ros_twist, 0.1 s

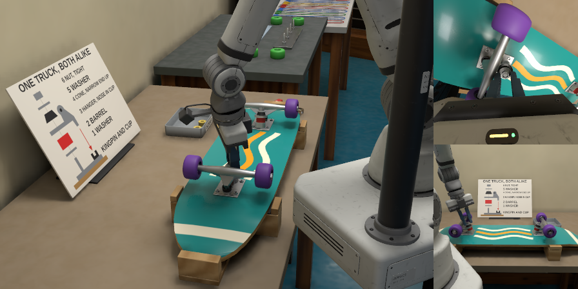R 296 270 954, 20 -17 -97, 96 -16 23, 19. Base. Camera -651 718 1489, 83 -36 -43, -41 -91 -3

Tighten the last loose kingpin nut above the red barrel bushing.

twist: {linear: {x: 0.003, y: 0.003, z: 0.001}, angular: {x: 0.00, y: 0.00, z: 0.00}}
gripper: {position: 0.028}
cmd_vel: {linear: {x: 0.000, y: 0.000}, angular: {z: 0.00}}
